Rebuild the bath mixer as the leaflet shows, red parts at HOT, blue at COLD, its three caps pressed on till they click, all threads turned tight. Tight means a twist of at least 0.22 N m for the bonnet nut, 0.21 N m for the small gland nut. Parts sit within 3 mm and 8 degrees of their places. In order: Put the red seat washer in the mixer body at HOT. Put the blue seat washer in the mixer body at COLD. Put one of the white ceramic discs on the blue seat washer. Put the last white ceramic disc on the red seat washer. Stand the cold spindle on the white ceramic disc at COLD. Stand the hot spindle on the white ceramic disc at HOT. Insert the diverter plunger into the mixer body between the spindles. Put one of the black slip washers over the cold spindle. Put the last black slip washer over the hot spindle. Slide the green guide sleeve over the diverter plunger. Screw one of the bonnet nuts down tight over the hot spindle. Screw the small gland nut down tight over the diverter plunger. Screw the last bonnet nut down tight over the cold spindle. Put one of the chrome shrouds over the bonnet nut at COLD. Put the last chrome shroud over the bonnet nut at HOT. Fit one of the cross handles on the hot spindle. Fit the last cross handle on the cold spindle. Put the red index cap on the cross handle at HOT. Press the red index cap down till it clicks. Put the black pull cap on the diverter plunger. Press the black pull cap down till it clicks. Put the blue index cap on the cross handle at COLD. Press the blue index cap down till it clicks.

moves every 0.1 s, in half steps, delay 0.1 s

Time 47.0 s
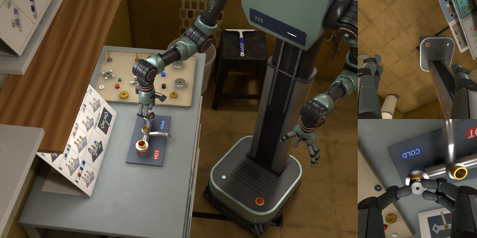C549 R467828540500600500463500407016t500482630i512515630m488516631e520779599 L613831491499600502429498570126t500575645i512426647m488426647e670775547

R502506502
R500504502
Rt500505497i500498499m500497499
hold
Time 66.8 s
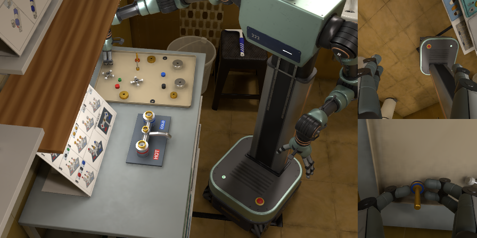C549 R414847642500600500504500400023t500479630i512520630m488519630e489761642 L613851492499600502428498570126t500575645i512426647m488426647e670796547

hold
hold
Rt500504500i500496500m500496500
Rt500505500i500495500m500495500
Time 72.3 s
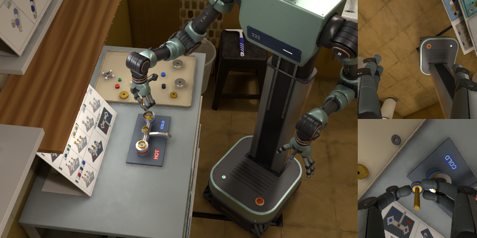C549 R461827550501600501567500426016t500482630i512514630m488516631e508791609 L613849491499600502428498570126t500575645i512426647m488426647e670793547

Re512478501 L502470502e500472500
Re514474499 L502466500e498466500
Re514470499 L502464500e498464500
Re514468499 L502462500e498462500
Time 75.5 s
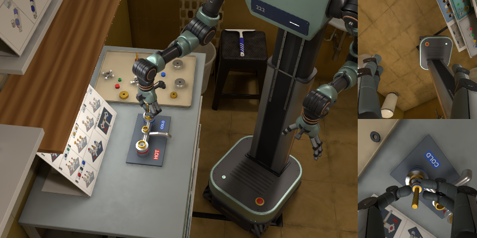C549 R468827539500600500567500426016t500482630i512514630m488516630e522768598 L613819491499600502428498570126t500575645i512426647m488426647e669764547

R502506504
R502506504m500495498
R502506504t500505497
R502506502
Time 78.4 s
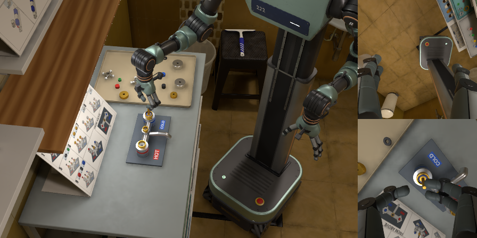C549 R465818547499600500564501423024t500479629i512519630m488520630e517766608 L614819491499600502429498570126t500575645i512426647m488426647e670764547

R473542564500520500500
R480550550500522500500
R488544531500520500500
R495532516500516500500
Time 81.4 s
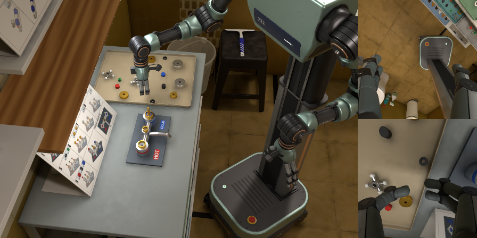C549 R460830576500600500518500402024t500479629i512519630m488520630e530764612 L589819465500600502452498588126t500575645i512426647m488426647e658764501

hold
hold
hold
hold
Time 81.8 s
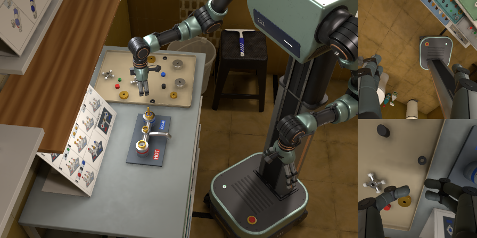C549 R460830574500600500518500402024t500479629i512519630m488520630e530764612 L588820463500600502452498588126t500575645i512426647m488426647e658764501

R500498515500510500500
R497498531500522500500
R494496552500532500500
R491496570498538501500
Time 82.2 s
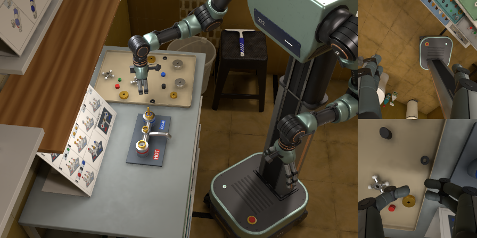C549 R459830579500600500508500400024t500479629i512519630m488520630e529762617 L588819464500600502452498588126t500575645i512426647m488426647e658764501

R487494589498542501500
R489494603500542500500
R488494606500542500500
R487496604500540500500
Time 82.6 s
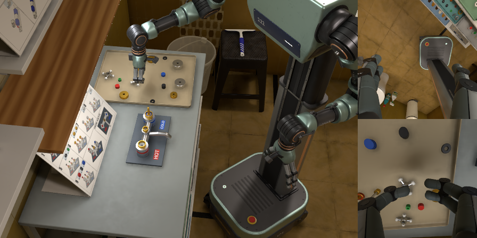C549 R456829599500600500477500403024t500479629i512519630m488520630e527753632 L588819464500600502452498588126t500575645i512426647m488426647e658764501

R487496604500542500500
R486496602500542500500
R487498604501542502500
R487498604501540502500
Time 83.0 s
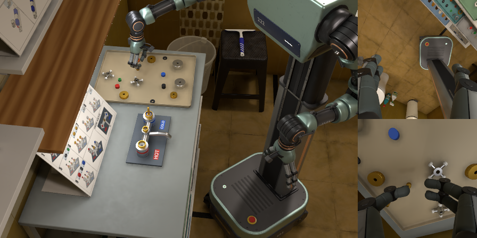C549 R454829618500600500451500413024t500479629i512519630m488520630e525745640 L588819464500600502452498588126t500575645i512426647m488426647e658764501

R491500592500540500500
R491504575500540500500
R494508550502534499500
R498508529502526499500
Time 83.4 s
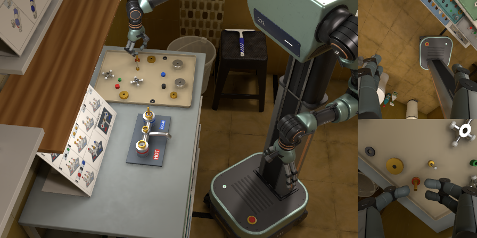C549 R451830638500600499427500432024t500479629i512519630m488520630e523739645 L588819464500600502452498588126t500575645i512426647m488426647e658764501

R503504512501514502500
hold
hold
R502498499
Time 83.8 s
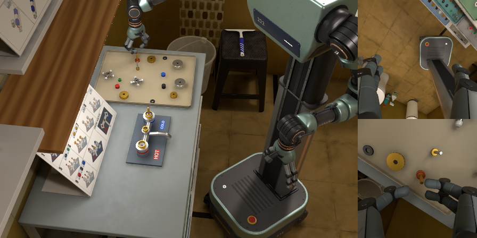C549 R450831642500600500419500441024t500479629i512519630m488520630e522739644 L588819464500600502452498588126t500575645i512426647m488426647e658764501

hold
R501500497
R499508498
R499518496
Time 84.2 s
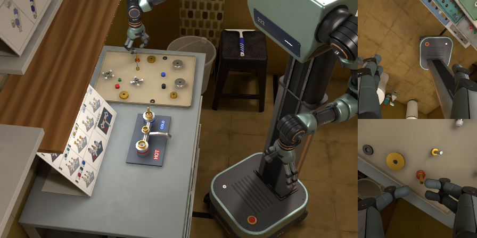C549 R450832642500600500419500441024t500479629i512519630m488520630e522739644 L588819464500600502452498588126t500575645i512426647m488426647e658764501

R495530493
R495536493
R498538494
R498536494
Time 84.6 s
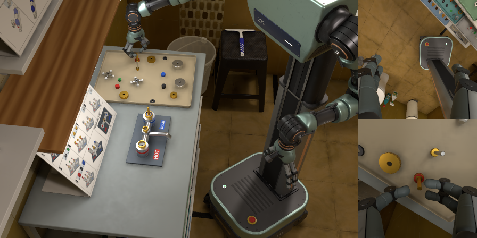C549 R449838642500600500419500441024t500479629i512519630m488520630e520744637 L588819464500600502452498588126t500575645i512426647m488426647e658764501

R499530496
R501524497
R504516499
R502506499
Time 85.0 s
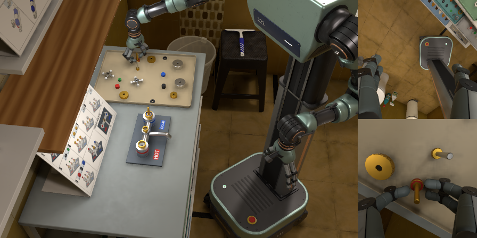C549 R448846641500600500419500441024t500479629i512519630m488520630e517748630 L588819464500600502452498588126t500575645i512426647m488426647e658764501

hold
hold
hold
Rt500505500i500495500m500496500
R502498499
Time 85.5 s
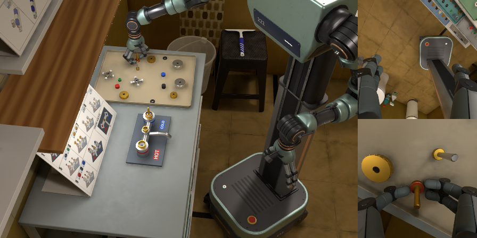C549 R448847641500600500419500441024t500479629i512519630m488520630e516748629 L588819464500600502452498588126t500575645i512426647m488426647e658764501

Ri500495500m500496500
Rt500498500i500498500m500496500
Ri500500499m500496501
Rt500500499i500499499m500500499
Rt500503499i500498499m500499499
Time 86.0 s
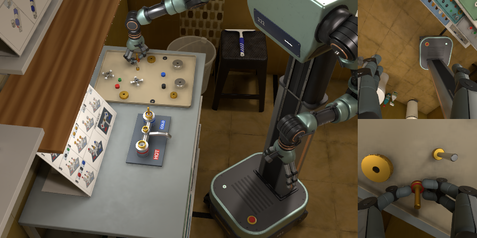C549 R448847641500600500419500441017t500481629i512515630m488515631e516748629 L588819464500600502452498588126t500575645i512426647m488426647e658764501

Rm500500499
hold
Ri500497499m500499499
Rt500503499m500498499
hold
Rt500504498i500496498m500497499
R503494501
R503484501i500495498
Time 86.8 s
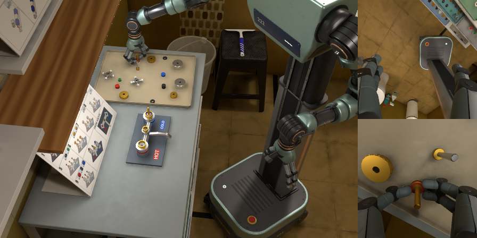C549 R448847641500600500419500441017t500482629i512515630m488515630e516748629 L588819464500600502452498588126t500575645i512426647m488426647e658764501

R501468497
R503450492
R504436473501498497500t500505498
R508432439499494498500
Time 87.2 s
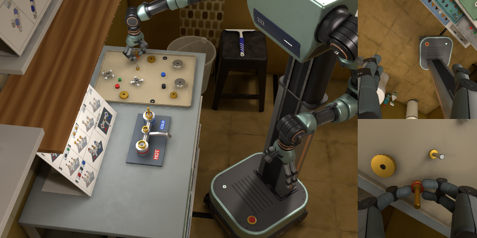C549 R448837639500600500420500441017t500482629i512515631m488515630e520745637 L588819464500600502452498588126t500575645i512426647m488426647e658764501

R512442409500490500500
R513456396500486500500m500496499
R511466391500484500500
R510474389499482498500
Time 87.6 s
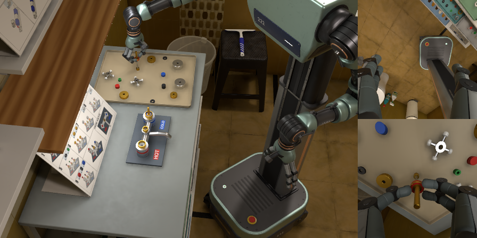C549 R450828621500600501425501434016t500482630i512515631m488515631e523744640 L588819464500600502452498588126t500575645i512426647m488426647e658764501

R511480391499482498500
R511482391498484501500
R511484391498484501500
R513486390500484500500
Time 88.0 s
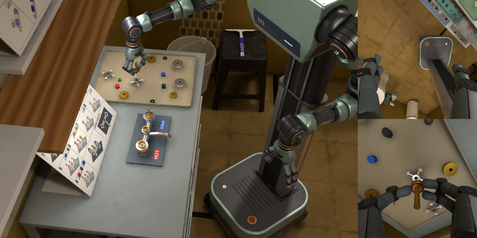C549 R452824594500600500435500424016t500482630i512515631m488515631e524755626 L588819464500600502452498588126t500575645i512426647m488426647e658764501

R512488388500484500500
R511490391500484500500
R513492390500482500500
R513492390500482500500
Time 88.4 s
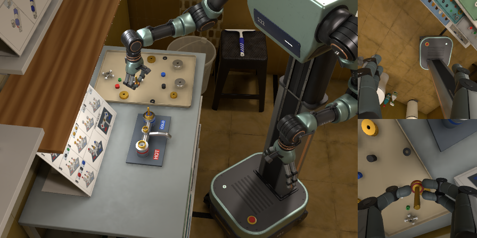C549 R454822573500600500444500417016t500482630i512515631m488515631e524762612 L588819464500600502452498588126t500575645i512426647m488426647e658764501

R513494392500484500500
R513494390500484500500
R511496391500484500500
R512498388500484500500
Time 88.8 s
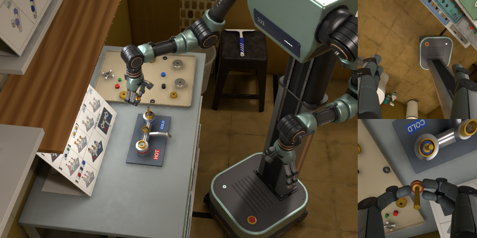C549 R456821546501600501456501410016t500482630i512515631m488515631e525765585 L588819464500600502452498588126t500575645i512426647m488426647e658764501

R513500390498484501500
R511500391499484503500
R511502391501482502500
R511504391500482500500
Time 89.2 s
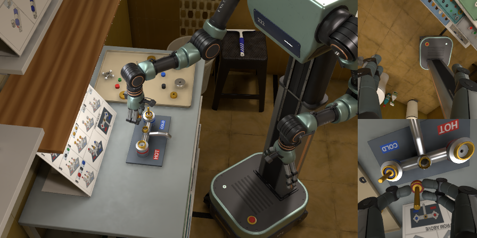C549 R459822521500600501468501405016t500482630i512515631m488515631e525761564 L588819464500600502452498588126t500575645i512426647m488426647e658764501

R511508401498484501500
R510512415498484501500
R507516437500486500500
R504518462498488501500
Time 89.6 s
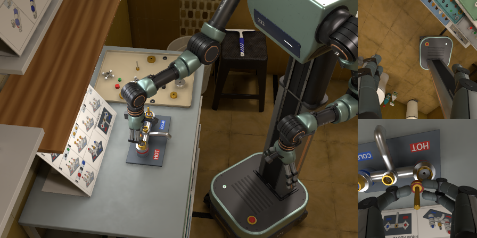C549 R460825502500600501479501402016t500482630i512515631m488515631e521752551 L588819463500600502452498588126t500575645i512426647m488426647e658764501

R503514481498492501500
hold
hold
hold
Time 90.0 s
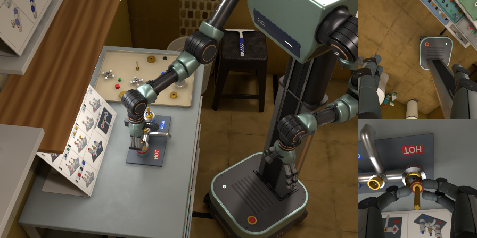C549 R460827499500600501483501402016t500482630i512515631m488515631e520750549 L588819464500600502452498588126t500575645i512426647m488426647e658764501

hold
hold
R501500504
hold
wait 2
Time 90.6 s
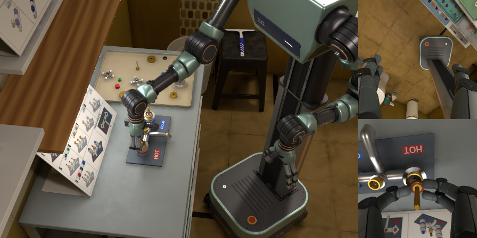C549 R460828500500600500482500402016t500482630i512515631m488515631e520750549 L588819464500600502452498588126t500575645i512426647m488426647e658764501

R506498504
R509500507t500506497m500497498
R511502506
R509500505
R506498504
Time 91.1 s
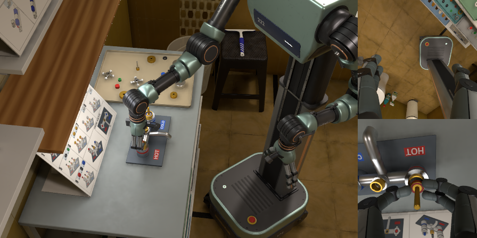C549 R462828501500600500482500402016t500482630i512515631m488515631e522752550 L588819464500600502452498588126t500575645i512426647m488426647e658764501

hold
hold
R500500500
R500502500
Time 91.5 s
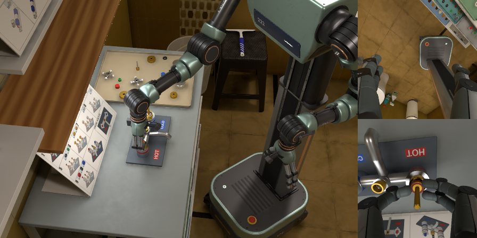C549 R462828501500600500483500402016t500482630i512515631m488515631e522752550 L588819464500600502452498588126t500575645i512426647m488426647e658764501

R501504502
R501506504
R501504502
R501502502
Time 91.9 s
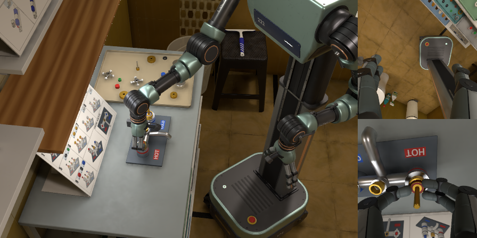C549 R462830501500600500482500402016t500482630i512515631m488515631e521752550 L588819464500600502452498588126t500575645i512426647m488426647e658764501

hold
hold
Rt500504497i500496498m500498499
Rt500501499i500499499m500499499
Rt500499500i500501500m500501500
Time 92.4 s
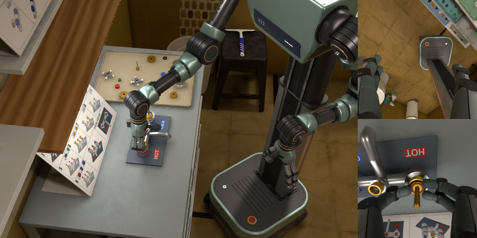C549 R462830501500600500482500402016t500482630i512515631m488515631e521752550 L588819464500600502452498588126t500575645i512426647m488426647e658764501

Rt500498500i500502500m500502500
Rt500496500i500504500m500504500
R503498501t500497500
hold
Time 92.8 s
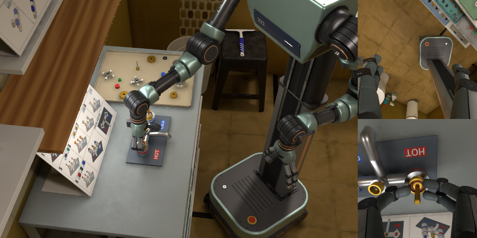C549 R462830501500600500482500402020t500480629i512517630m488517630e521752550 L588819464500600502452498588126t500575645i512426647m488426647e658764501

hold
hold
hold
R501484502t500503500i500499500m500499500
R501468502t500505499i500498499m500498499
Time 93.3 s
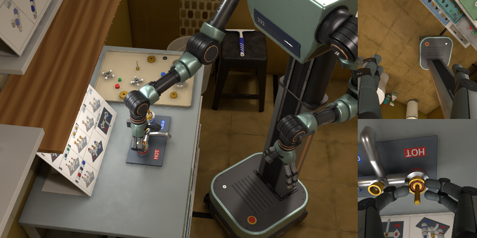C549 R462830501500600500482500402024t500478629i512519630m488519630e521752550 L588819464500600502452498588126t500575645i512426647m488426647e658764501

R501448508t500506498i500496499m500496499
R501436519t500502500i500498500m500498500
R497448553500502500500
R493468586500506500500i500500501m500500501
